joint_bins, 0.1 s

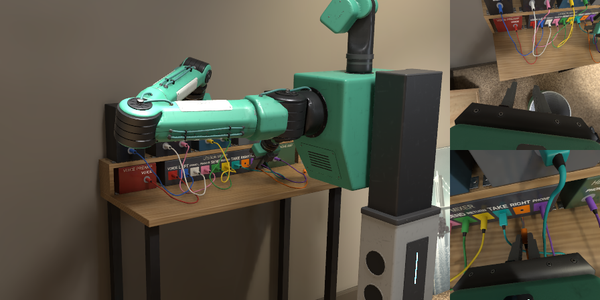R joints 72 35 -91 97 36 -67 75, 710 -146 47, 63 -1 -78, -1 -100 1, 12. L joints 97 85 -77 140 89 -80 36, 433 326 287, 44 -15 -89, -35 -94 -1, 34. Torso joints 665. Base. Camera -1108 1249 632, 80 -55 -22, -56 -83 1

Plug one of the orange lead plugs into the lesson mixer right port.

131 127 125 125 130 131 128 0 128 128 128 128 128 128 128 80 128 128 128 128
